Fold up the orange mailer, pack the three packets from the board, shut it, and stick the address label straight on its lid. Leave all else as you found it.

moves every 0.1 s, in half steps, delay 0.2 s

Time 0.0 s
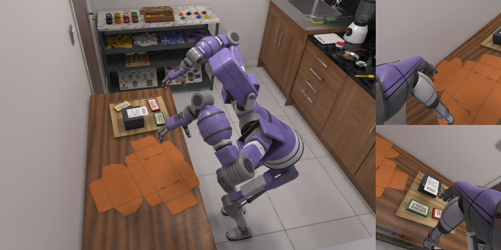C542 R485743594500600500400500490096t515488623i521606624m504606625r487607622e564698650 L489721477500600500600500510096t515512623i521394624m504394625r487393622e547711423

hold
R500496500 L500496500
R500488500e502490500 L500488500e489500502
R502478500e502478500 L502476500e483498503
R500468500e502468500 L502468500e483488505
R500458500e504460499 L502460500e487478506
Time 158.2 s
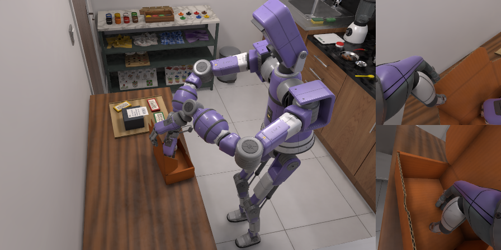C542 R482793504503600505460506408040t515519625i521575626m504574625r487575621e522704578 L473732481483599497597517517027t515474624i521433626m504432625r487432621e555696430

Lt500495500i500507500m500505500r500504500
Lt500496500i500507500m500505500r500504500
Lt500496500i500507500m500505500r500504500
Lt500496500i500507499m500505500r500504500
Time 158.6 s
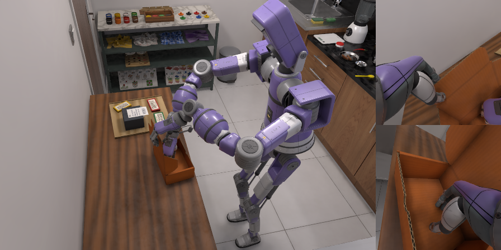C542 R482793504503600505460506408040t515519625i521575626m504574625r487575621e522704578 L473732481483599497597517517015t515469624i521440626m504438625r487436621e555696430

Lt500495500i500506499m500505500r500504500
Lt500495500m500505500r500504500
Lt500500499i500501500m500505500r500504500
Ri500497500 L498502500t501486495i499509496m500503498r500509500
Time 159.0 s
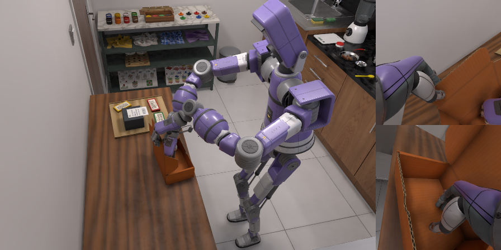C542 R482793504503600505460506408040t515519625i521575626m504574625r487575621e522704578 L473732481483599497597517517005t515465625i521447626m504443625r487441621e555696430

Ri500497499 Lt503472487i498518492m501505496
Lt505463480i498523488m501508494r500506500
Lt504465481i497524488
Ri500496500 Li496525487r500502500
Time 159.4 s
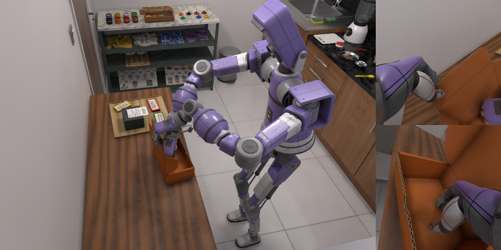C542 R482793504503600505460506408040t515519625i521575626m504574625r487575621e522704578 L473732481483599497597517517000t515462624i521448626m504449624r487448622e555696430

Lt504467482i497526487r501506497
hold
Ri500496501m500501501 L500500502500500502500
L506502503497500516500e510502490
L511502504495500530500
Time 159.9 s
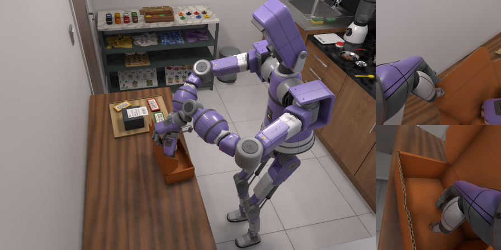C542 R482793504503600505460506408040t515519625i521575625m504574625r487575621e522704578 L473733481483599497597517518000t516460623i522448626m505449623r487452621e555696430

L515504505494500535500
Ri500496500 L515504505493500537500
L515506505493500537500
L515508505493500539500
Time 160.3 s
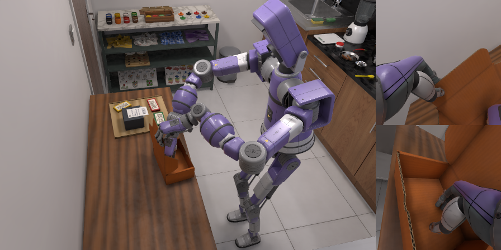C542 R482793504503600505460506408040t515519625i521575626m504574625r487575621e522704578 L475733482463593493591537516000t516460623i522448626m505449623r487452621e558698427

L515508505493500539500
L515510505495500540500e519536497
L517516507495500540500e518538501
Ri500495500 L521520508493500539500e517542505
